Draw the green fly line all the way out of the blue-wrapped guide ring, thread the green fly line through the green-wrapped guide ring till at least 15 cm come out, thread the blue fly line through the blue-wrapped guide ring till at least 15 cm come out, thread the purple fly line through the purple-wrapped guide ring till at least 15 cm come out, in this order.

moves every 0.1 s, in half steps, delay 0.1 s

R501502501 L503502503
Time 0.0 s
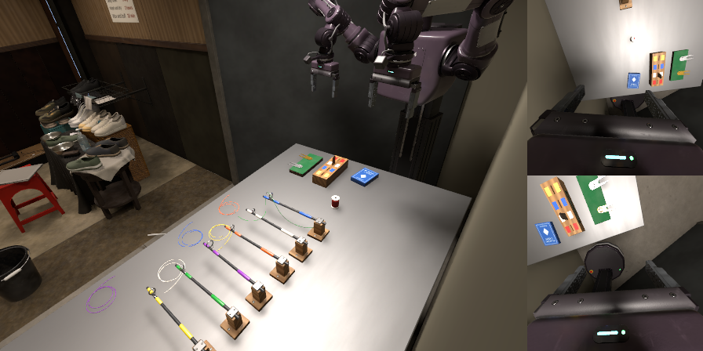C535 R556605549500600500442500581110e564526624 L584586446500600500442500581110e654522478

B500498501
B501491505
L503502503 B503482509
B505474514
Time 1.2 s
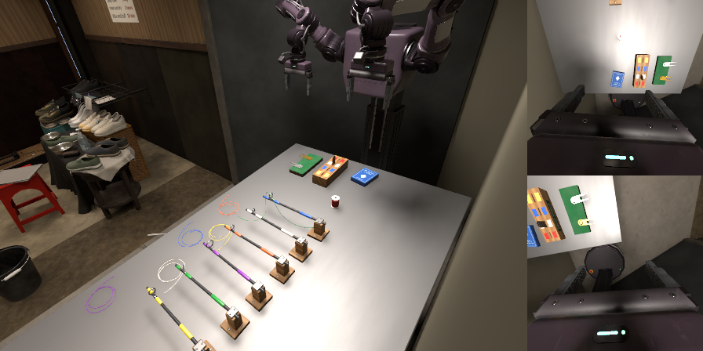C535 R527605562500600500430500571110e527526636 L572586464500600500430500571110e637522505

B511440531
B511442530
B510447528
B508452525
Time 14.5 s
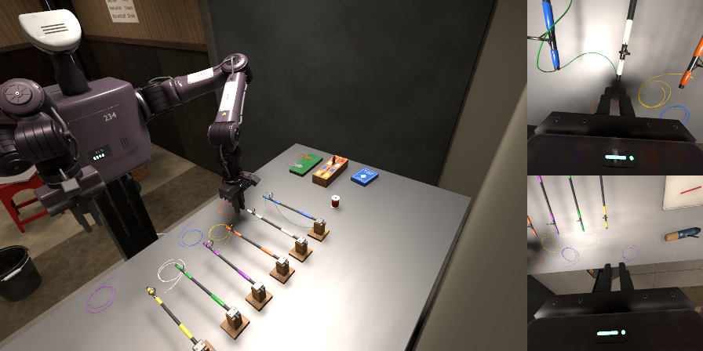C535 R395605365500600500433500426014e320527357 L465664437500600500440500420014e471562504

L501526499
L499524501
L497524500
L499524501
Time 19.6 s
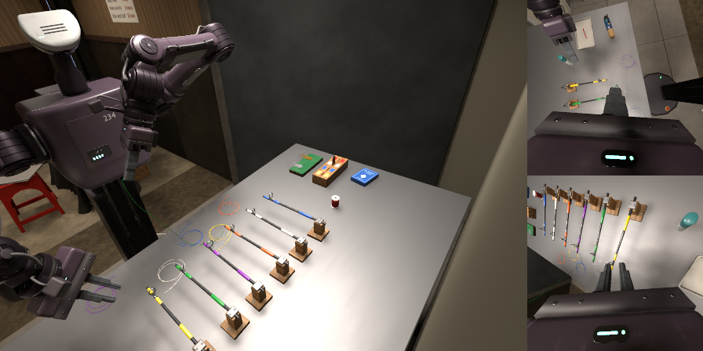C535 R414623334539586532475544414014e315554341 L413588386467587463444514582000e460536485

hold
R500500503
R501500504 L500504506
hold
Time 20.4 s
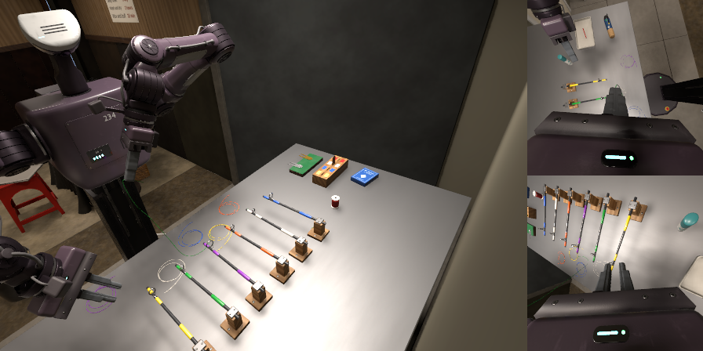C535 R415623335539586532475544414014e315554341 L413589386467587463444514581000e460536485

hold
hold
R501502507 L500504503499502499500
R511508515504502502500 L503526503492514491500
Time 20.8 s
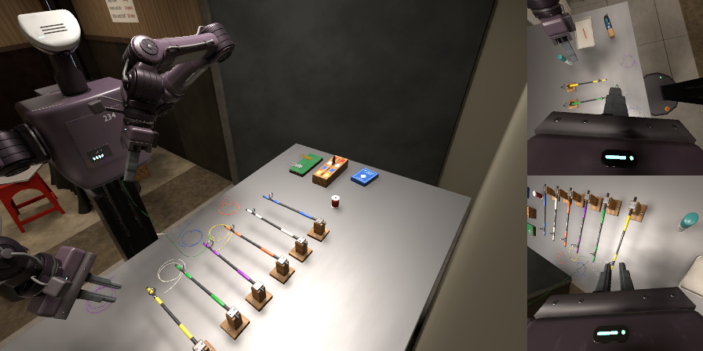C535 R415623335539586532475544414014e315554341 L413589386467587462444514582000e460536485

R520516525508506503500 L504556502484528482500
R535528539510510505500 L508586500474544475500e514520504
R545534551512512505500 L511608501469556469500e517528504
R554540559517514507500 L511618501465562464500e518534500
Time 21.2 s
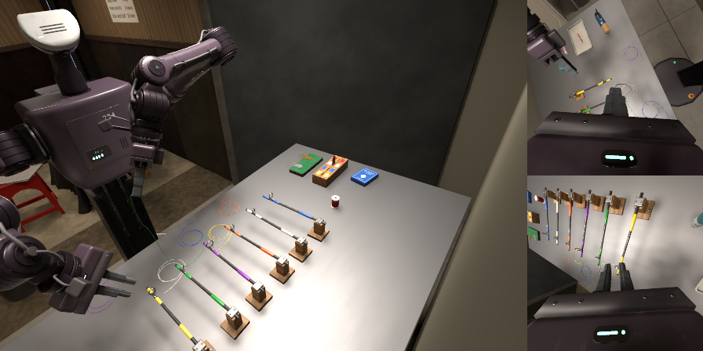C535 R421627341539585536469548418014e319556340 L414603385470586458470533590000e462539486

R556542562519516507500 L510620499464566463500e520540495
R552542561518518505500 L508622500464566463500e520544490
R544542555518516505500 L508620500465564464500e519546488
R532538547514512504500 L509602498465558467500e514544485
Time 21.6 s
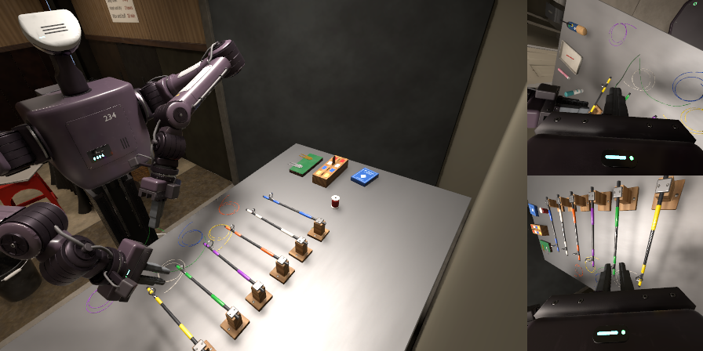C535 R432636354539582543457557430014e329562339 L417630385470582451526556578000e466548485

R522536537508508503500 L510586493472548472500
R512538532507506502500 L515572489481530482500
R504542529506506500500 L522562486490512492500
R500538524504504502500 L525548483497504497500
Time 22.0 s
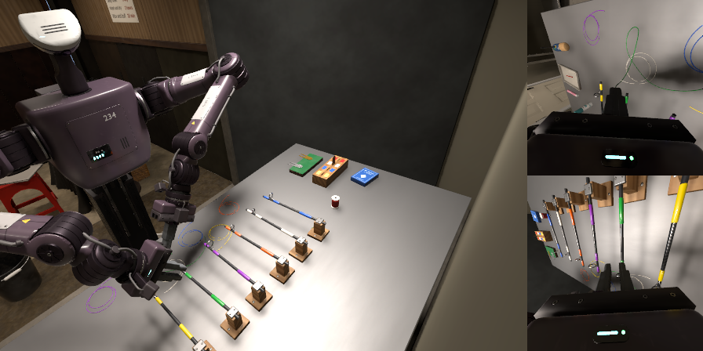C535 R437645361540579546451561438014e335567338 L420648382469578446557561555000e469557481

R499530517503502500500 L521536484
R498516510503502500500 L512522492499500499500
R498506504
L499500501
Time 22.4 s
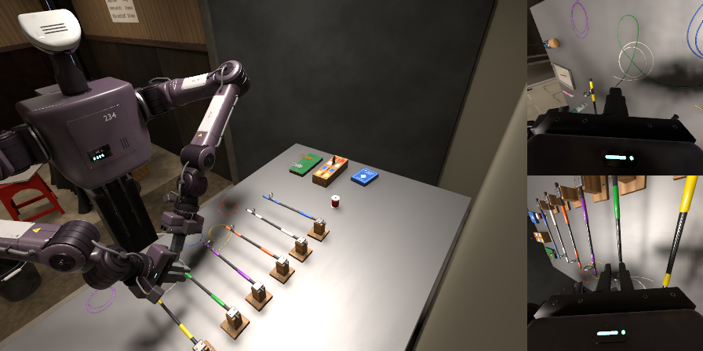C535 R437650364540578547449562440014e336572338 L424654379469578446558561554000e470562478

hold
hold
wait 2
L500500500
hold
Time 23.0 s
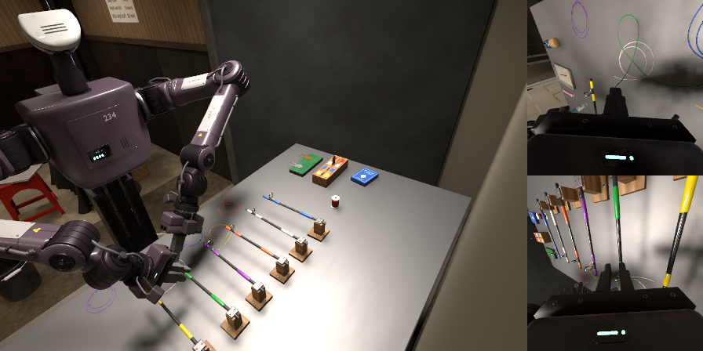C535 R437650364540579547449562440014e336572338 L424654379469578446558561554000e470562478

L499500501
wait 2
R492506512e500494500 L506502495
R485512522 L512502489
R488514522 L515500489
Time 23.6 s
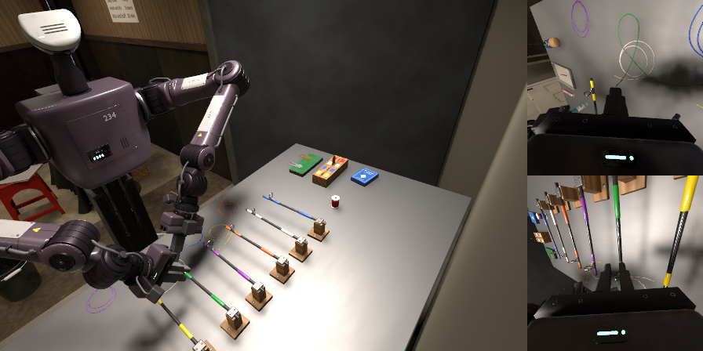C535 R437650365540579547449562440014e335571338 L424654378469578446558561554000e470562477

R492514518500498500500 L515500489e495494488
R496514517 L516500488
R498514515 L513500491
L507502496
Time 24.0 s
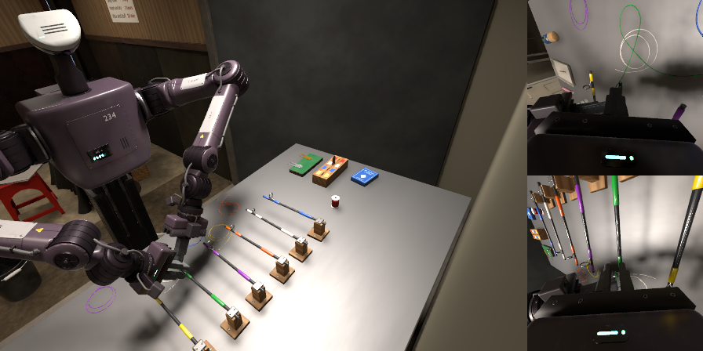C535 R435653369540579548450562440014e335572338 L428654375469578445558561554000e469561476

hold
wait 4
R500502503500500500497
R500502503500500500496
hold
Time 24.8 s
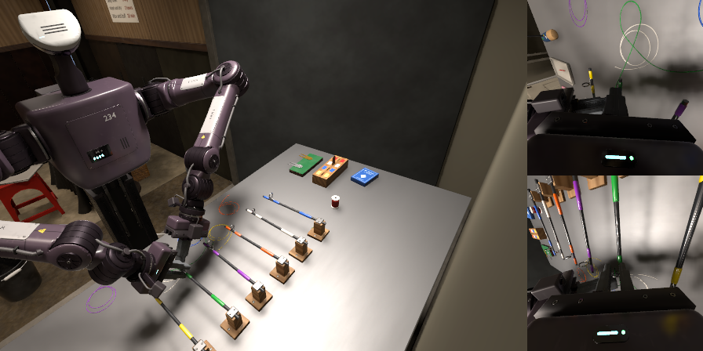C535 R435654370539579548450562440014e335573338 L429654375469578446558561554000e469562475

R499500501
R499500501499500499497
hold
R500500503500500500497
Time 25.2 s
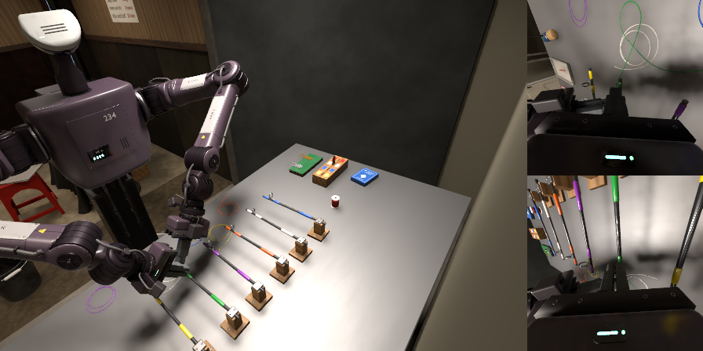C535 R435654370540579548450562440004e335573338 L429654375469578446558561554000e469562475

hold
R499502501
hold
L499500501500500500514
hold
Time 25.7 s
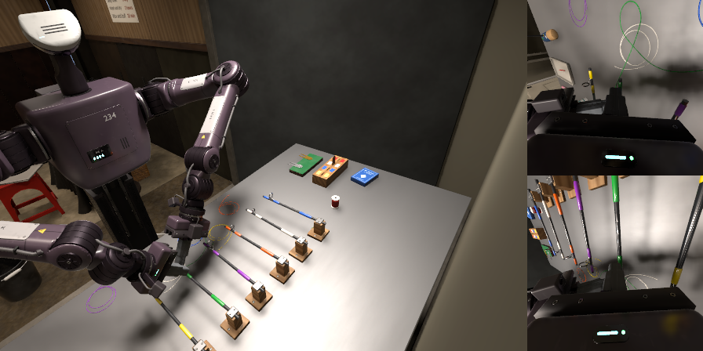C535 R435654370540578548450562440000e335573338 L429654375469578446558561554000e469562475

hold
hold
hold
hold
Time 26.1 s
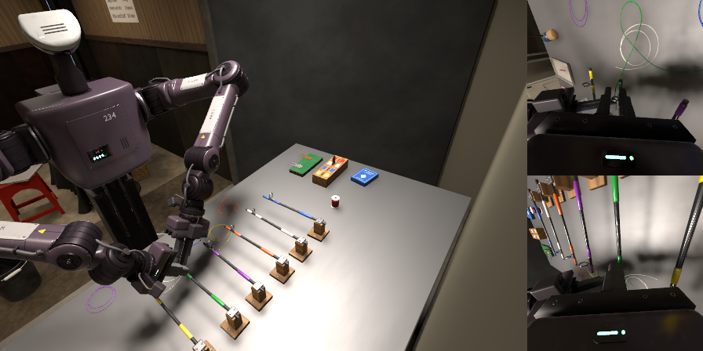C535 R435654370540578548450562440000e335573338 L429654374469578446558561554014e469562475

R507496496494500500500 L500494508
R519488483489498499500 L503480519
R533486468482498498500 L499468528509500498500
R542490454473498497500 L487460536523498493500
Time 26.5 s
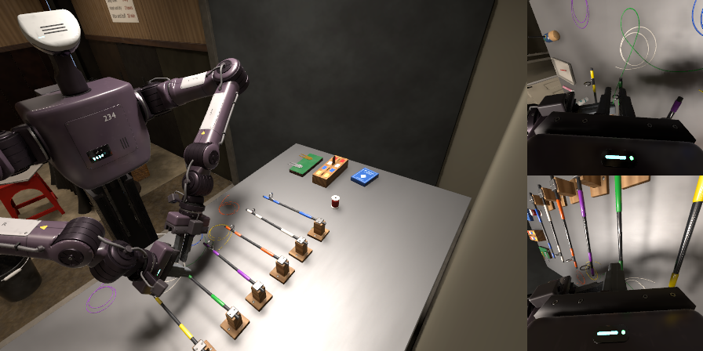C535 R438652367540581543451559436000e337572338 L429651377469579446558560555014e469560478

R551494438463498495500e553470517 L486458542536488492500
R559498422454500493500e561466523 L499458547543472499500
R567498413448500493500e566468529 L523464549538454512500
R568498412446500494500 L551474551527438524500
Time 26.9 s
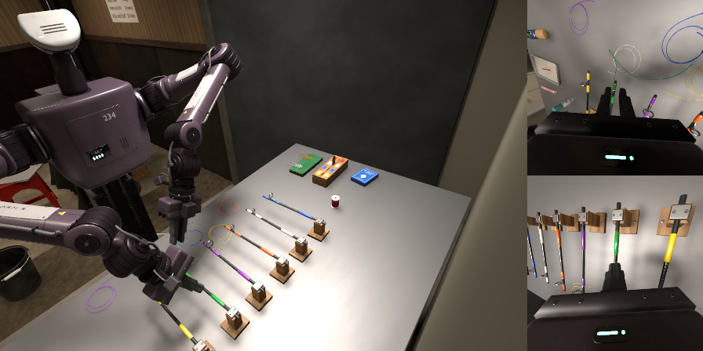C535 R448651354542588523453543423000e347566341 L428642385476590463553544572014e465549477

R570498416446500494500 L572478553520426531500e519514572
R569502419446502494500 L577480552517422531500e516514577
R556514431458502495500 L572480551517424531500e510516574
R538534452479500497500 L571480549517424531500e506518570
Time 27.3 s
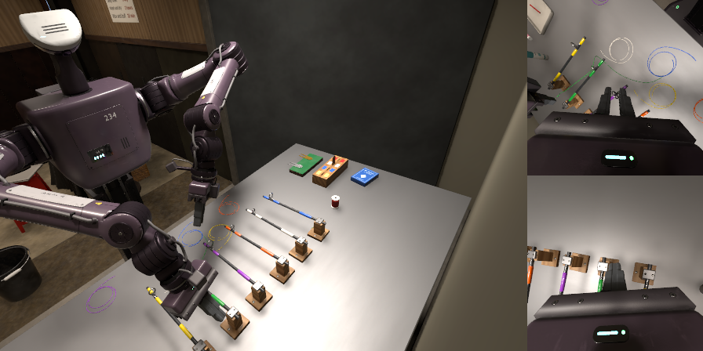C535 R464651335546588487454511412000e361563349 L442637396476591465499536593014e468551492

R523546469493500498500 L573480548518424532500e502516562
R514548482 L570480548518424532500
R508536490499500499514 L570480548518426532500
L571478549519426534500
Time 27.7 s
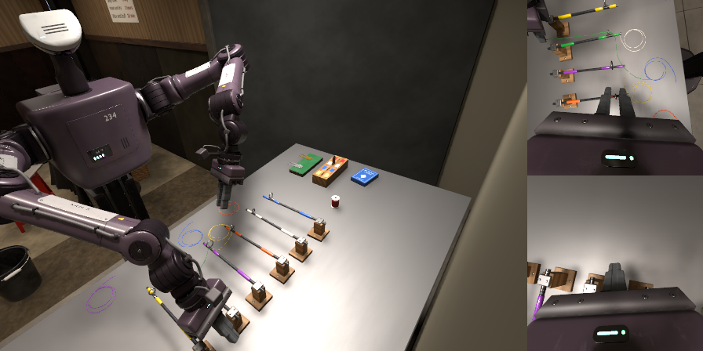C535 R471660327547586479454503411000e369570353 L460631408475589462434513574014e469555507

L571480549519426536500
L571480549518426535500
R496502501 L571480549519428534500e495502518
L568480546519430534500e497498511
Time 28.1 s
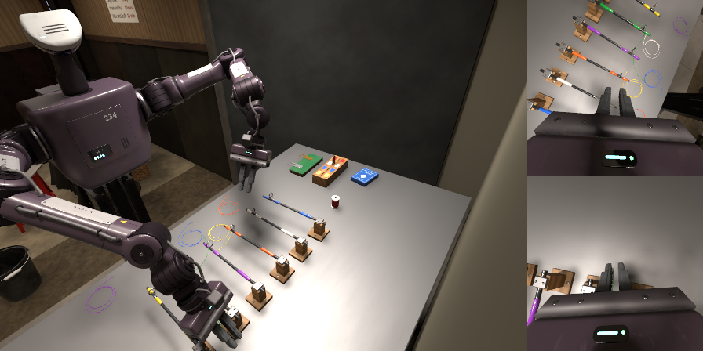C535 R472661326547586479455503411014e370571353 L477626419473587459405482526014e468560517

R496490501 L559484539517438531500e498500504
R494466503 L544490531513452523500
R490438507500498500500 L526492520509470513500
R485412508499496501500e486444499 L508496509504488504500
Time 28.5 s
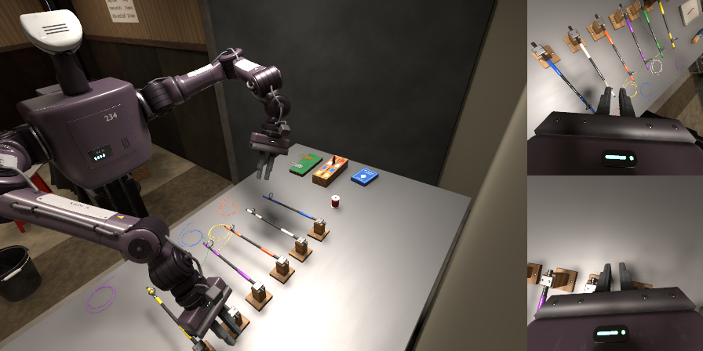C535 R471656327547586479455503411014e369569353 L490623427472586457409462482014e467560521

R482410516491478508500e488434508
R477430531478448517500e492442512
R470460551468424524500e491454511 L497502500
R464484567463412528500e491466508
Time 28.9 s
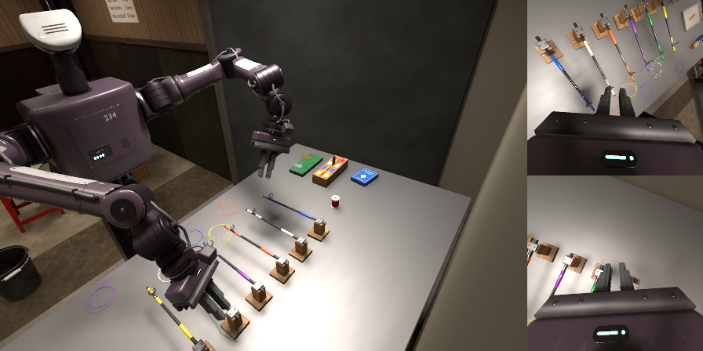C535 R467639333545587481481489402014e365556353 L490623428473586457410461479014e467560521

R458498578463408528500e497470511
R453504585464406529500e498472513
R451504589464404529500
R453502591465404526500
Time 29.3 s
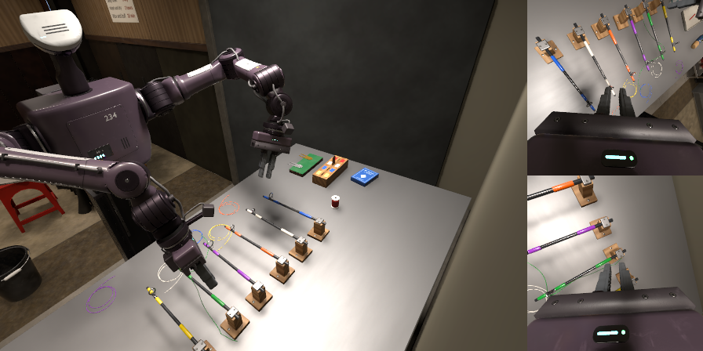C535 R460638348538591485544468416014e362548355 L490623427473586458410461479014e467560521

R451504589469404525500e504468523
R451504589473402524500e505474520
R453504588478400523500e506468527
R451504587478400523500e511460539
